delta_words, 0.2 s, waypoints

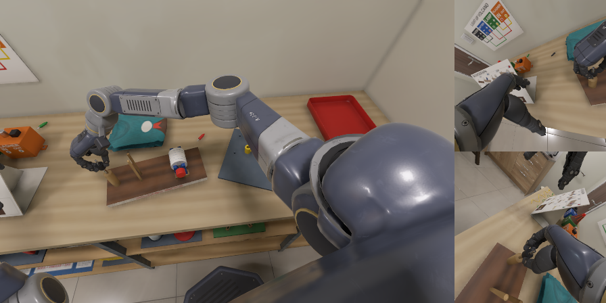R -395 528 341, -1 100 -2, -94 -2 -33, 14, tips 15 30 125, 24 58 126, 6 59 126, -10 43 56, -22 42 51. L -525 416 214, 0 100 0, 57 0 -82, 96, tips 15 12 123, 21 -106 124, 4 -106 125, -13 -107 122, -28 -104 102. Base. Camera 675, 0 80 60, 100 0 0

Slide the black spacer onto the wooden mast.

R right 1 down 17 close 13t503512497i497491497m500497498r500500500l501500500 L right 0 B500500500
